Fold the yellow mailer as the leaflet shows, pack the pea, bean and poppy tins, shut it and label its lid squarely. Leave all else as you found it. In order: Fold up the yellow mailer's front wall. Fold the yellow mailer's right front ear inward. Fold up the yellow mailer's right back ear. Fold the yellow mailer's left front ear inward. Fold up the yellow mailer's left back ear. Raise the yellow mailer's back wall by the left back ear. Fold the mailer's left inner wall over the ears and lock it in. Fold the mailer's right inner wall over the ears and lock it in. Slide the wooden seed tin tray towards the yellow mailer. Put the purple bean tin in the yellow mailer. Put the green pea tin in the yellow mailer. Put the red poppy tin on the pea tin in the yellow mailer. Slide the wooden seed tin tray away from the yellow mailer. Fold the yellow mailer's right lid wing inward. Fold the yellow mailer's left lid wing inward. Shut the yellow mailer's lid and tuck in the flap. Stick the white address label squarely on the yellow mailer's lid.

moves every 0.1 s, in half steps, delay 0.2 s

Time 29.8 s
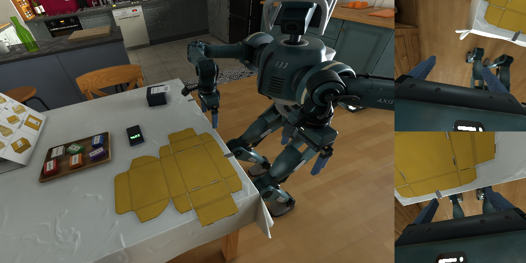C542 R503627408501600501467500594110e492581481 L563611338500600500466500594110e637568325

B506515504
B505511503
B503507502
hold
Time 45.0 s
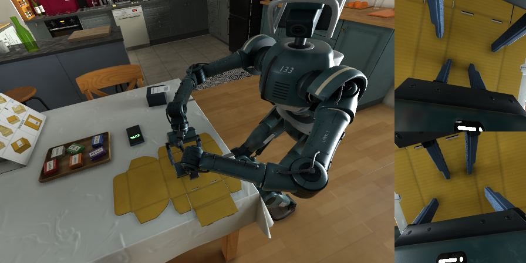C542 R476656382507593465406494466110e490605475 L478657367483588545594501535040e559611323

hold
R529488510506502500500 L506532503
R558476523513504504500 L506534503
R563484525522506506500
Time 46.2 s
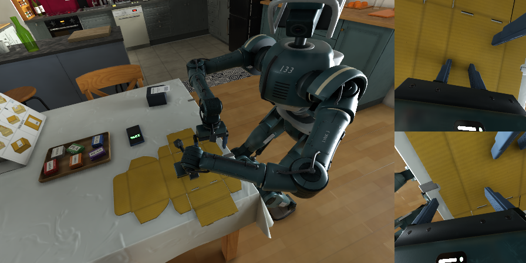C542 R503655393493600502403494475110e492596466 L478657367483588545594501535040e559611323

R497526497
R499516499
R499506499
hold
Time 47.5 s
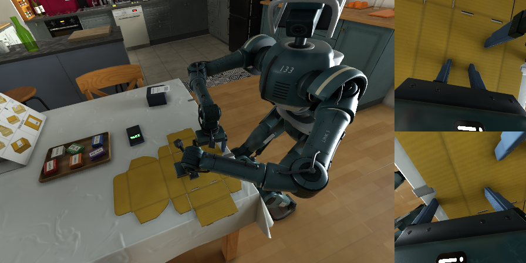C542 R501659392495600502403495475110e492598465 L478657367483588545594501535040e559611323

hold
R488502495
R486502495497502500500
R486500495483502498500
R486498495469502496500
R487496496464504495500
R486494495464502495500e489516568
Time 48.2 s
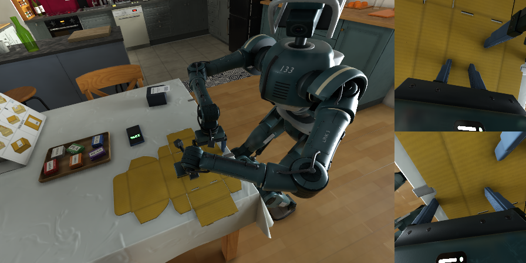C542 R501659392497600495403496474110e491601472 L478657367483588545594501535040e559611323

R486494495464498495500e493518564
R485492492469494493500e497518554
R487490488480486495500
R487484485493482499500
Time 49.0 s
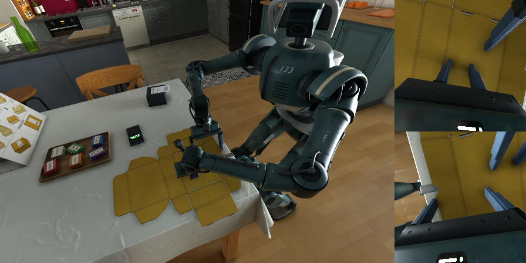C542 R500655390510594466407497463110e489604484 L478657367482588545594501535040e559611323

hold
hold
R481488494
R476478491
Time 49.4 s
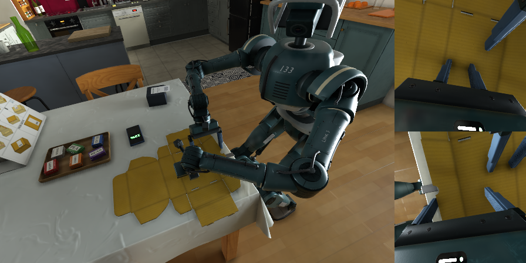C542 R500654390510594466407497463110e489604484 L478657367482588545594501535040e559611323

R470474491497506503500
R467476492497508503500
R464482489
R463488488497500503500
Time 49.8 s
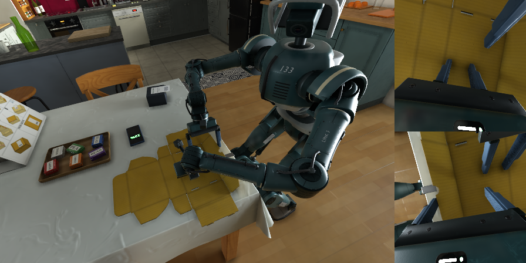C542 R496649389509593466407496465110e489601483 L478657367482588545594501535040e559611323

R457496485
R451502482500502503500
R453508484
R454514485
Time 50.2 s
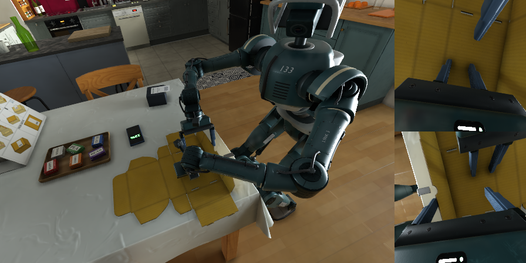C542 R489646387509593465406496465110e489600480 L478657367483588545594501535040e559611323

R458520486
R463526488
R467530489
R471534490
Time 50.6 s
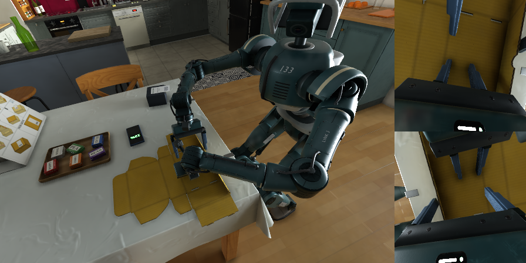C542 R481649384509593465406496465110e490602476 L478657367483588545594501535040e559611323

R477536493
R477540493
R478540494
R480536495
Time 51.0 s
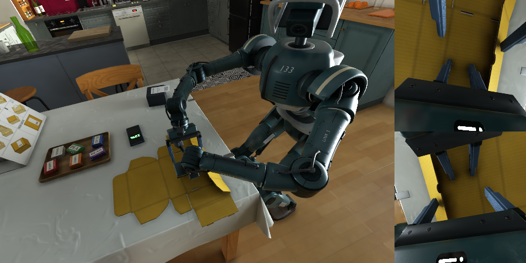C542 R478652382511593465406498465110e490604474 L478657367482588544594501535040e559611323

hold
hold
hold
hold
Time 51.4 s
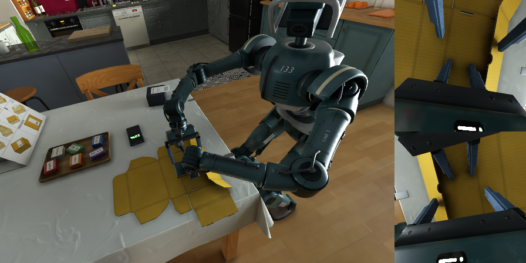C542 R478653382513593466407500465110e491604473 L478657367482588545594501535040e559611323

R484534496e499504507
R484540496
R484540496
hold
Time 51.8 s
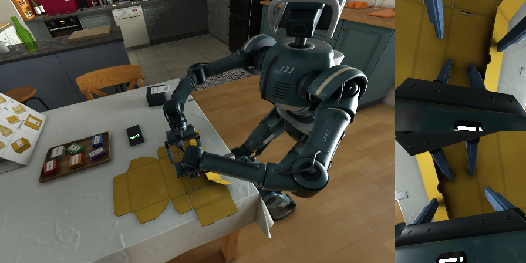C542 R477653382513593465406499465110e491604473 L478657367482588545594501535040e559611323

hold
hold
hold
hold
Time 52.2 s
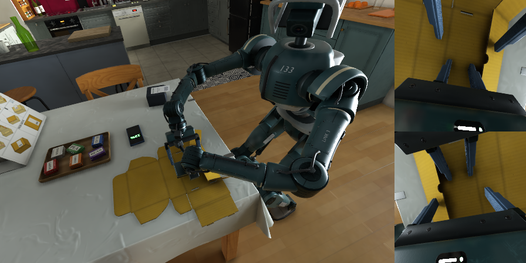C542 R477655382512593465406499465110e491604473 L478657367482588545594501535040e559611323

hold
hold
hold
R509500505500500508487
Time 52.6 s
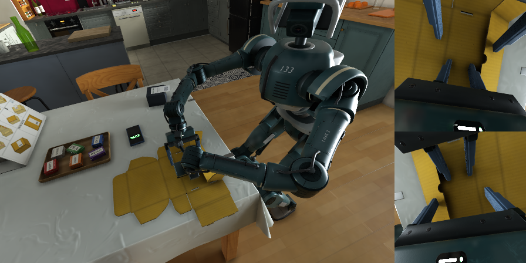C542 R476655382511593465406498465110e491604473 L478657367482588545594501535040e559611323

R527474512500500508473
R546466515
R555470520499500504469
R560482523e494488533
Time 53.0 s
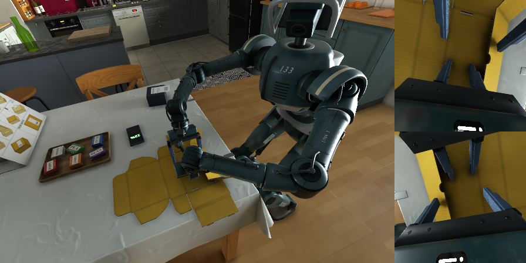C542 R481651384509593466406496465095e489602477 L478657367483588545594501535040e559611323

R561486526499500501474e494486533
R532474540
R503460557500500497481
R505466569501500496500
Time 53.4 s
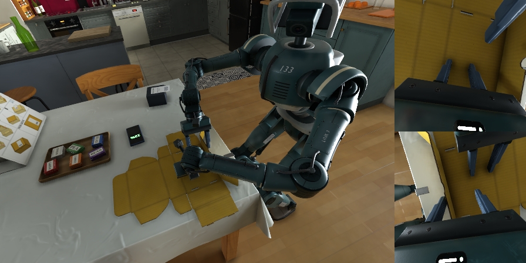C542 R494646389507593465406494465059e488599486 L478657367483588545594501535040e559611323

R521486578504500496485
R531498582504500496500
R536504585504500496484
R538504586504498496500
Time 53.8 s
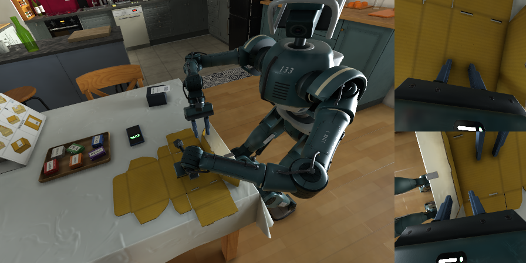C542 R496640406509593465406496466032e489597501 L478657367483588545594501535040e559611323

R535504581504498496500e520496576
R521504549e513492548
R508504515503500497500e505500513
R500502500e500504500
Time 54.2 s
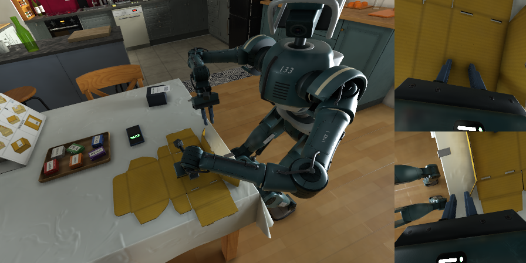C542 R504640423511594467406499465020e492597516 L478657367483588545594501535040e559611323

Re499496499
hold
hold
R506512508500500500489
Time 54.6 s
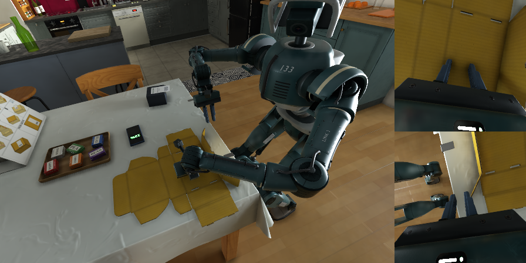C542 R505640424512594468406500465020e492597516 L478657367483588545594501535040e559611323

R513528515500500500487
R509550508
R497562494
R478542488
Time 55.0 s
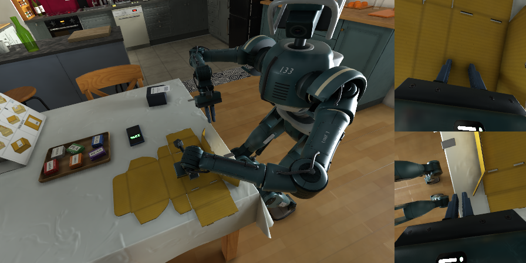C542 R507644426511594468406500465003e493600518 L478657367483588545594501535040e559611323

R461514486
R451502485
R448500485500500500515
R454502485
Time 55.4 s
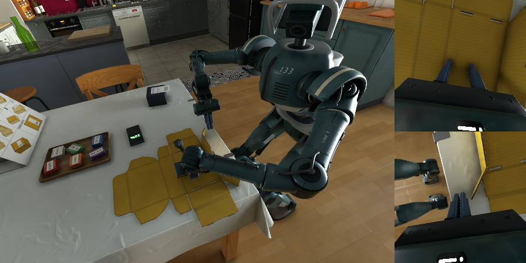C542 R501651424512594468406500465003e493602516 L478657367483588545594501535040e559611323

R462502482500500500528
R474502479
R482502478500500500525
R488502475
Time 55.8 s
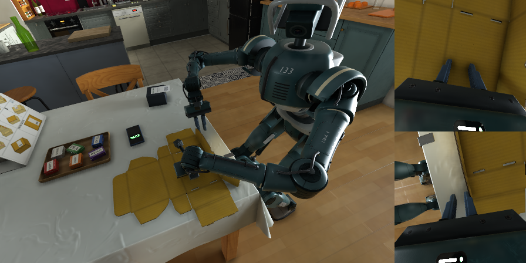C542 R492651420512594468406500465028e491603512 L478657367483588545594501535040e559611323

R492502471500500500515
R499502469
R504502466500502500494e494496471
R510502463e494496468
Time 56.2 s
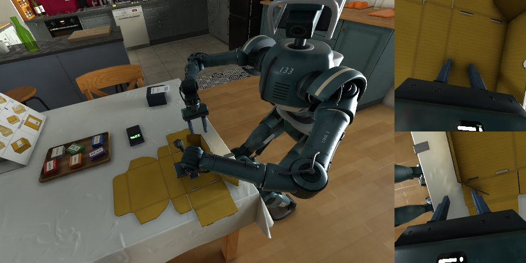C542 R491651415512594468406500465057e490603506 L478657367483588545594501535040e559611323

R510504463500500500483e494496468
R508502464
R508500467499498499479
R509502473
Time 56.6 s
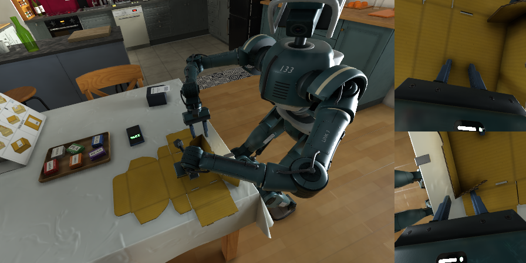C542 R493651407511594468406500466037e489602499 L478657367483588545594501535040e559611323

R508502480500500500500
R504502490
hold
hold
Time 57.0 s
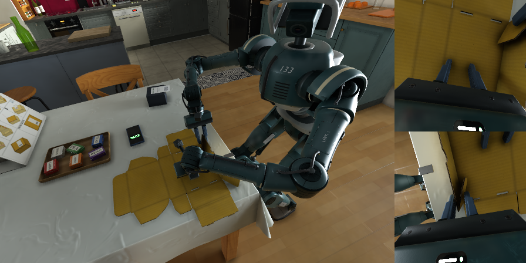C542 R495651402511594468406500465021e488602495 L478657367483588545594501535040e559611323

R499502499500500500491
hold
hold
hold
hold
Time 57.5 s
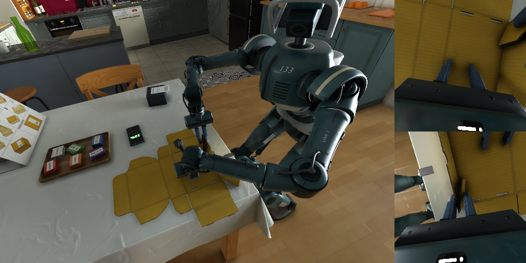C542 R495651402511594468406499466012e488602495 L478657367483588545594501535040e559611323

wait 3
R494502500500500497512
R487502499
R480502507500500500523
R480502516
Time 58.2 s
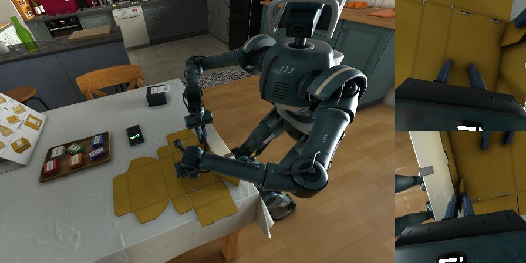C542 R494651402512594468406500466017e488602495 L478657367483588545594501535040e559611323

R481504518
hold
R496502502
hold
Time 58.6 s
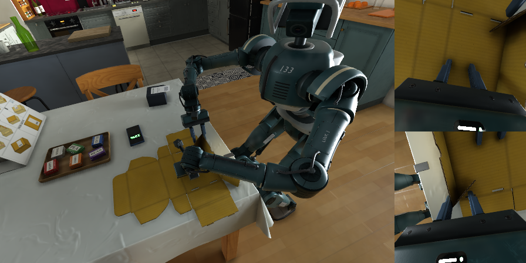C542 R491651405512594468406500466036e489602498 L478657367483588545594501535040e559611323

R499502499
hold
R495502509500500500504
R487502526
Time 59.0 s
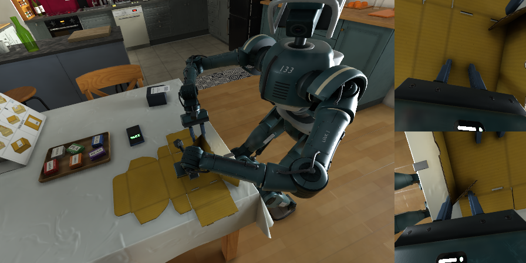C542 R491651405512594468406500466036e489602498 L478657367483588545594501535040e559611323

R479500543501500499505
R478494556
R477492546503508500500
R470496521506524500500
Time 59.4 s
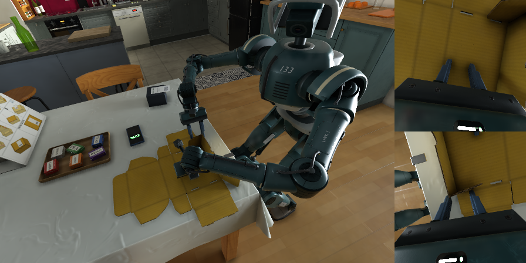C542 R488650412512594468406500466042e490602506 L478657367483588545594501535040e559611323

R466500502508534500504
R466502496510536498500e493482480
R466502496510536498500
R466500496510536498500
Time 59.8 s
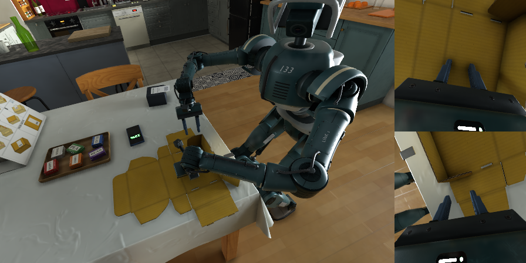C542 R482649417506595471401501484046e490600507 L478657367483588545594501535040e559611323

R466500496510538498505
R469502496508536500500
R467502497508536500500
R467500497510538498500
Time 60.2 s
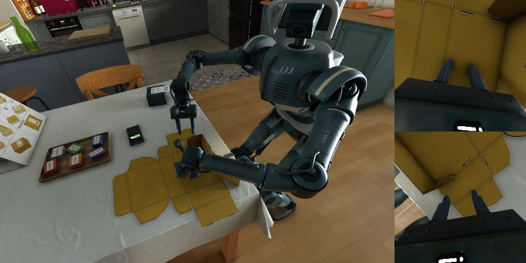C542 R474649416500597477401503512051e489598502 L478657367483588545594501535040e559611323

R467500497510538498504
R467502494510536498500
R467506492508536497504
R468510484507536493500
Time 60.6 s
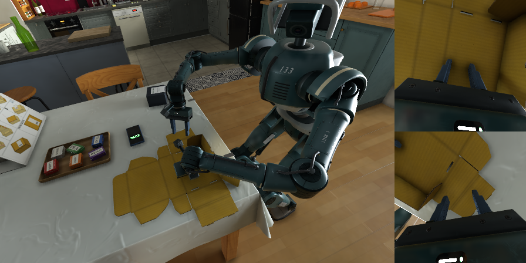C542 R468649416495599485408501540055e488596496 L478657367483588545594501535040e559611323

R468514479504536490503
R468514476504534490500
R466514477504534490503
R469514477504536490500
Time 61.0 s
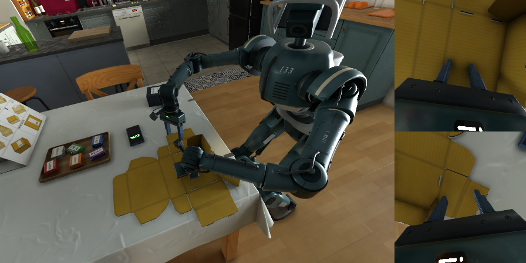C542 R461651412497600491423504564062e488597486 L478657367483588545594501535040e559611323

R469514477504536490504e508500447
R468514476504536490500e510496442
R472516480502530491500
R480520487501520496500
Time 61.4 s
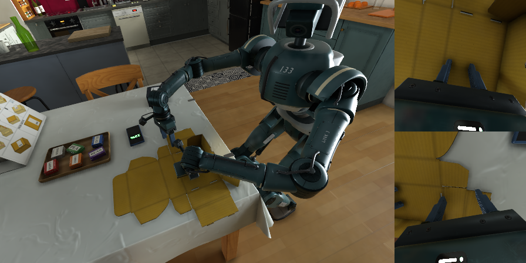C542 R454653407504600494444507583069e490597474 L478657367483588545594501535040e559611323

R488526492500510497500
R494528495
R496522499
R497514500
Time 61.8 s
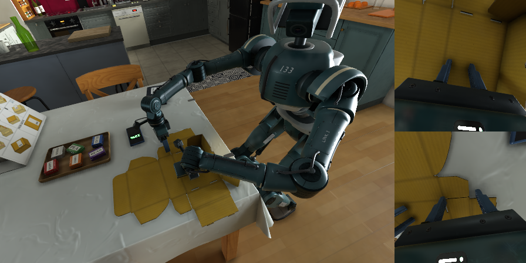C542 R451657405507600494456508589069e491599468 L478657367483588545594501535040e559611323

hold
R499502499
hold
R499504499
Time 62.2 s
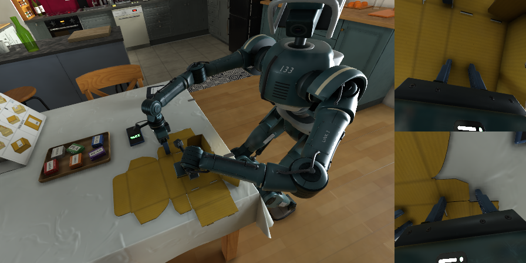C542 R451659405506600494456508589069e491600468 L478657367483588545594501535040e559611323

R499506499
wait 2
R495504490
R495502482
R499502477
R503502479
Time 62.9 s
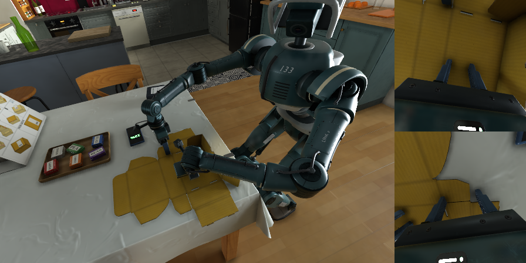C542 R450659403506600494456508589069e492600466 L478657367483588545594501535040e559611323

hold
R501502490500500500500
hold
hold
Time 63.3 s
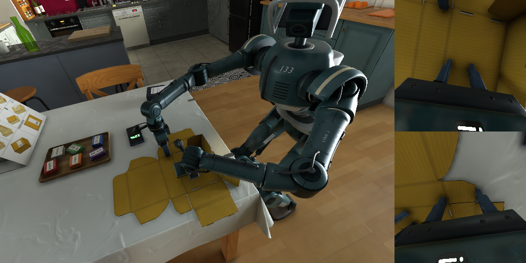C542 R451659401506600495457507590070e493600463 L478657367483588545594501535040e559611323

R500500492491498513500
R500498492486498528500
R503498494482498532500
R503496494482500532500e485494570
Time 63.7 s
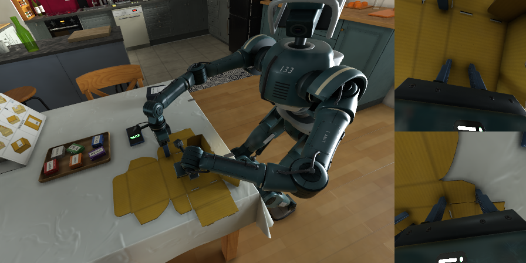C542 R450659401496599491456506589070e491600471 L478657367483588545594501535040e559611323

R501496493484504529500
R501494490486508525500
R499492489491514516500
R499488486496520504500
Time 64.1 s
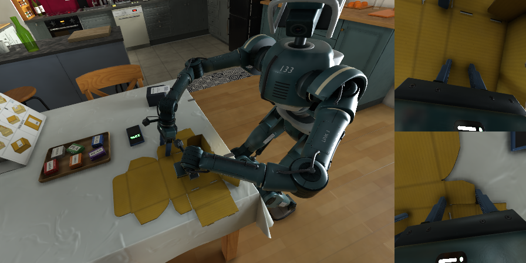C542 R450658401472594481457506590070e488599483 L478657367483588545594501535040e559611323

R502484486499514499500
R506480484
R508476480
R510476477
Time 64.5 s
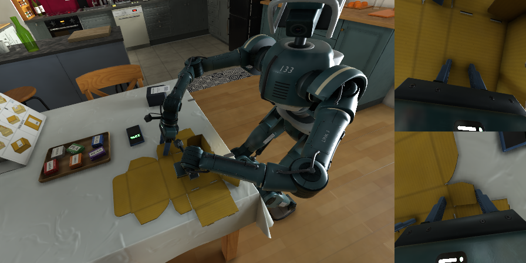C542 R450654399467593483466506594070e488597481 L478657367483588545594501535040e559611323

R512478475499496499500
R512480473498492496500
R506484467501494490500
R503492462502500486500
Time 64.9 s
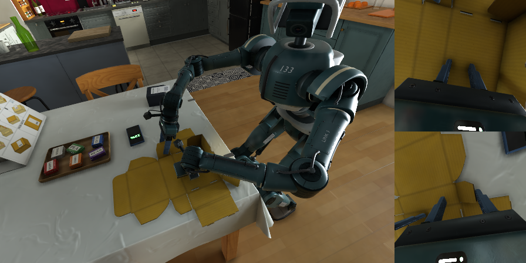C542 R452648394469593481464507593069e489595477 L478657367483588545594501535040e559611323

R507500457505500483500
R514506456506500481491
R514514458505498486500
R510520466505498488483
